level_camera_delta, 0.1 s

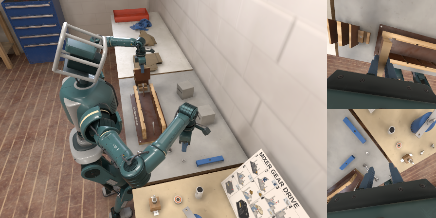R 103 772 596, 1 100 0, -20 0 -98, 42. L -146 815 1293, 1 100 2, 23 2 -97, 17. Base. Camera 1065, 0 68 74, 100 -1 0

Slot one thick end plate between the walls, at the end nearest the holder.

R500500500 L504501472500500500483 B500500500
